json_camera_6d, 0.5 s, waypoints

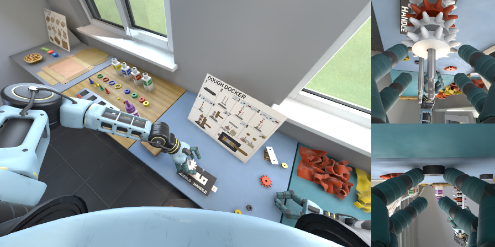R 421 342 584, -71 -11 70, -57 67 -47, 19, tips 18 -17 131, 19 18 131, -19 14 130, -19 -15 130. L 31 174 560, 54 62 57, 34 -78 53, 52, tips 18 34 131, 19 -34 131, -19 -33 131, -19 33 131. Base. Camera 702, 0 -57 -82
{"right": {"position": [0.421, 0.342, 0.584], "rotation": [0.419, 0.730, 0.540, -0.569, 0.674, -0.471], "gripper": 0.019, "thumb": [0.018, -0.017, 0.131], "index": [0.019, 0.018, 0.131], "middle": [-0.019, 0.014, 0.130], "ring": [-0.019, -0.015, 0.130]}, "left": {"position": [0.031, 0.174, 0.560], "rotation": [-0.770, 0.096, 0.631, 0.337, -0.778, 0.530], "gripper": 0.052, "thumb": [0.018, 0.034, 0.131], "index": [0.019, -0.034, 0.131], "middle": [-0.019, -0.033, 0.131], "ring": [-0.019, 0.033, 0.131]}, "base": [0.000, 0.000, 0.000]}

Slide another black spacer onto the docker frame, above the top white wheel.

{"right": {"position": [0.389, 0.312, 0.558], "rotation": [0.459, 0.676, 0.577, -0.442, 0.737, -0.511], "gripper": 0.003, "thumb": [0.018, -0.015, 0.130], "index": [0.019, 0.015, 0.131], "middle": [-0.019, 0.013, 0.130], "ring": [-0.019, -0.014, 0.130]}, "left": {"position": [-0.005, 0.139, 0.543], "rotation": [-0.771, 0.076, 0.632, 0.353, -0.775, 0.524], "gripper": 0.042, "thumb": [0.018, 0.029, 0.131], "index": [0.019, -0.029, 0.131], "middle": [-0.019, -0.028, 0.131], "ring": [-0.019, 0.028, 0.131]}, "base": [0.000, 0.000, 0.000]}
